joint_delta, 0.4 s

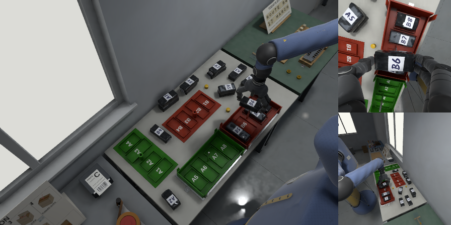R joints 110 63 -119 131 -76 -1 -42, 554 -372 177, 1 -1 -100, -96 -30 -1, 100, tips 0 -62 177, 15 61 178, -15 61 178. Torso joints 757. Base. Camera 153 425 1402, 44 -31 -84, -64 -76 -6

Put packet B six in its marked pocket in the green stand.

R458470471517546450643486t500511500i500492500m500491500 B500500500
